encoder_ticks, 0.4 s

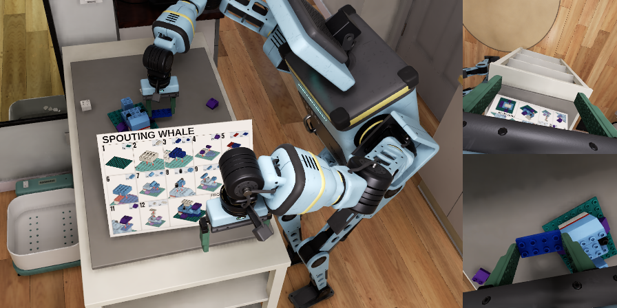R joints -35 136 55 97 109 -74 -36, 527 -280 119, -1 0 -100, 98 -18 -1, 62. L joints 151 34 -106 44 107 -114 -86, 583 395 380, 0 0 -100, 100 -10 0, 110. Torso joints 413. Base. Camera 872 918 1296, -30 -60 -74, -92 39 6
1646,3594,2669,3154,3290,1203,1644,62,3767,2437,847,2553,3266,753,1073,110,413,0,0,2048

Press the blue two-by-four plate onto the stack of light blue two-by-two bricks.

1612,3583,2676,2959,3311,1152,1347,52,3766,2436,847,2552,3266,753,1073,110,413,0,0,2048
